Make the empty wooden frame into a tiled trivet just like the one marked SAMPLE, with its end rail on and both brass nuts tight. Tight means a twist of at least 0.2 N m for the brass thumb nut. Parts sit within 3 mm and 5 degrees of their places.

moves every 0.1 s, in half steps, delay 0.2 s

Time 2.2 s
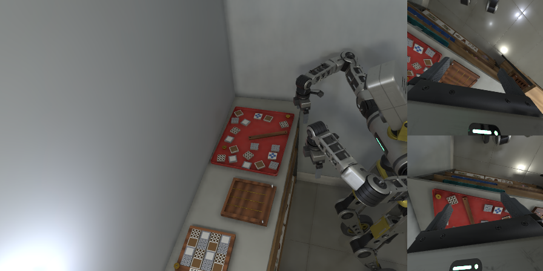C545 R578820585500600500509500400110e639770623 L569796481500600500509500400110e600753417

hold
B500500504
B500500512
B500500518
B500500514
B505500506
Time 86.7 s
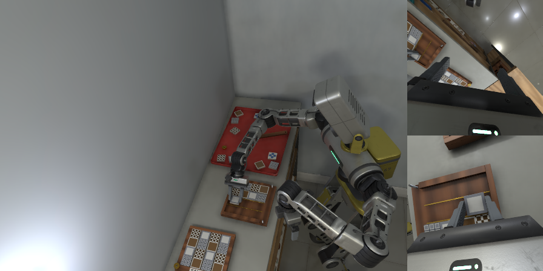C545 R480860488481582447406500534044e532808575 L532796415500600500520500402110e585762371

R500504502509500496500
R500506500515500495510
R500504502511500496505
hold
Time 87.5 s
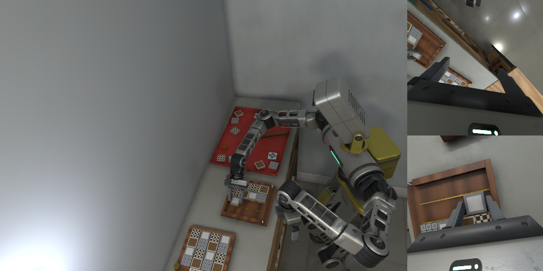C545 R480862488483587453406500534049e531807573 L532796415500600500520500402110e585762371

R502474502
R507448505500496500500
R523446522502482500500
R546464541504466499500
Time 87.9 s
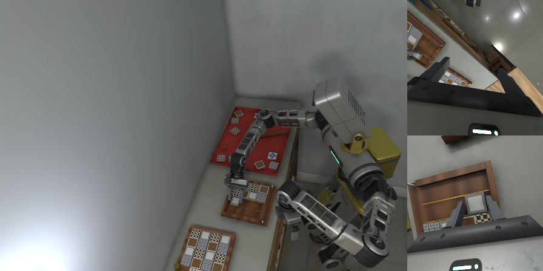C545 R480858488483586452406500533049e531806573 L532796415500600500520500402110e585762371

R566480561506450501500
R582488574508440500503
R589494581508436498500
R590498583508434498500
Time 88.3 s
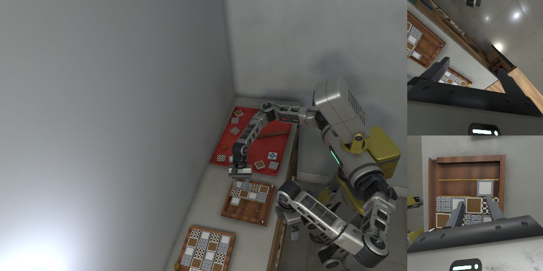C545 R491851498496588453400499506049e534802581 L532796415500600500520500402110e585762371

R590504585508432500500
R590506585509432502500
R588510585507434503500
R586512586507434503500
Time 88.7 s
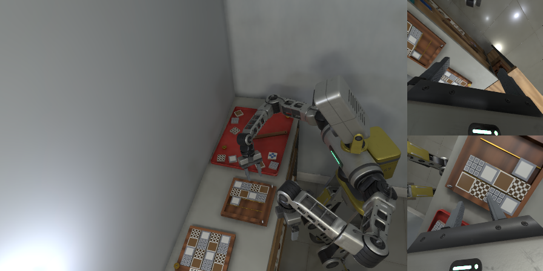C545 R510851516516591461409499459052e543800593 L532796415500600500520500402110e585762371

R584516586507434505500
R579516583507436505500
R563512566505450503500
R545510546502466502500
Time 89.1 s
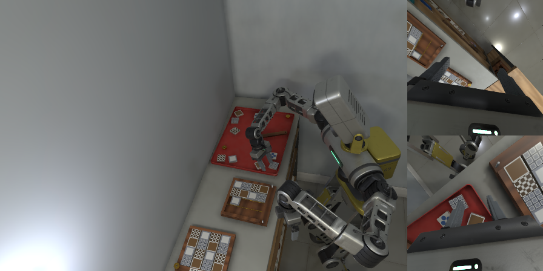C545 R528853534528593477438499422052e554797603 L532796415500600500520500402110e585762371

R524506524502482500500
hold
hold
hold
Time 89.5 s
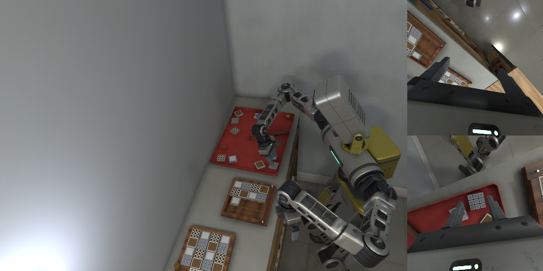C545 R536855542531594485456500410052e562795608 L532796415500600500520500402110e585762371

R498524500
R498548500
R500554500
R500542500500500502500e495504497
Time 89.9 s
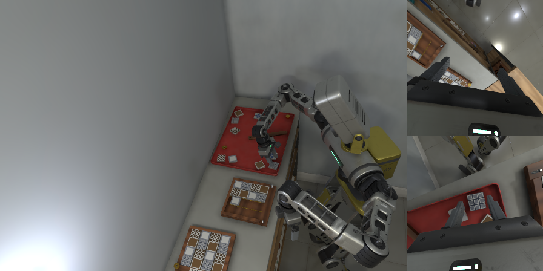C545 R535858542531594485456500410052e561796607 L532796415500600500520500402110e585762371

R500524500
hold
hold
R500500500500500500485
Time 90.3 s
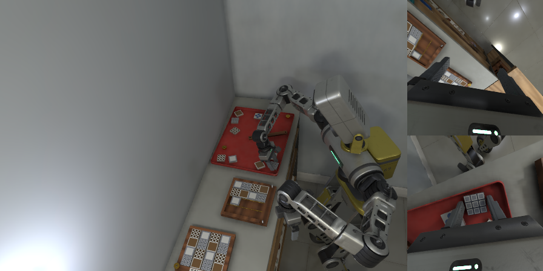C545 R535866542530594485456500410052e560797606 L532796415500600500520500402110e585762371

hold
hold
hold
hold
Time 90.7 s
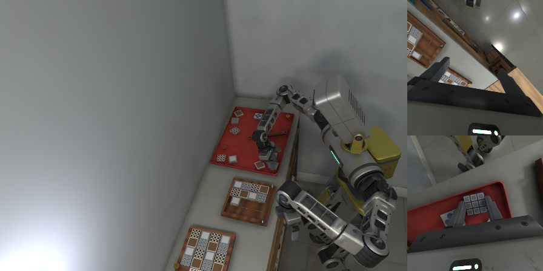C545 R535866542530594485456500410044e560797606 L532796415500600500520500402110e585762371

R500500500500500500491
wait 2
R500470500
R497442495500504500500
R485434477500516500500
R469444453500532500500
R452464431500548500500
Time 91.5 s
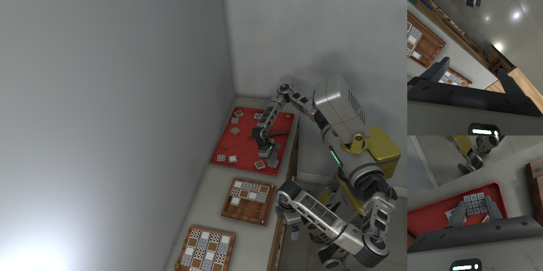C545 R535858541530594484454500411044e561796607 L532796415500600500520500402110e585762371

R441482415500558500500
R437494407498564500500
R435496406498566500500e442510449
R433498406500566500500
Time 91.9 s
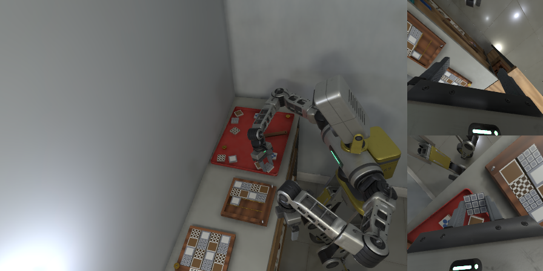C545 R524851526523594475425501434044e552797601 L532796415500600500520500402110e585762371

R433502406500566502500
R433508406498568502500
R433512408498568502500
R434514412500566502500
